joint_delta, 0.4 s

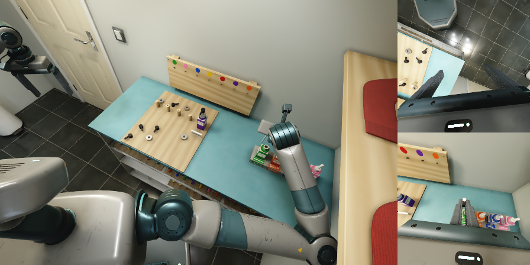R joints 124 113 -89 131 -111 92 43, 383 -666 283, 59 -36 -72, -52 -85 -1, 9. L joints 117 41 -102 86 -70 98 -136, 640 288 308, 0 0 -100, 0 100 0, 128. Torso joints 705. Base. Camera -26 -279 894, 56 -9 -82, -11 -99 4

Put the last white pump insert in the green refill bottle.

R490528495474484474463497 L500500500499500501500500 T499 B500500500
